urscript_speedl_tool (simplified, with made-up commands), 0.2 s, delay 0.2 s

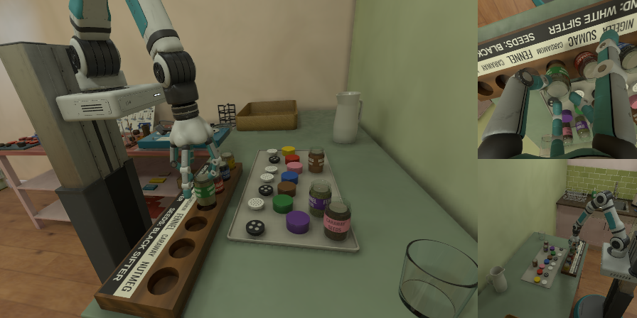R -121 250 505, 6 100 1, 99 -6 14, 42, tips 0 -28 146, 97 -32 142, 17 24 146, -17 24 146, -90 -29 145. Base. Camera 390, -4 40 92, 100 9 0

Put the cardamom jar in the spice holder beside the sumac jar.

speedl(in_tool([0.003, -0.007, 0.037, 0.00, 0.00, 0.00]), a=5)
rq_move(213)
set_thumb([0.000, 0.000, 0.000])
set_index([0.000, 0.000, 0.000])
set_middle([0.000, 0.000, 0.000])
set_ring([0.000, 0.000, 0.000])
set_little([0.000, 0.000, 0.000])
set_base([0.000, 0.000, 0.00])
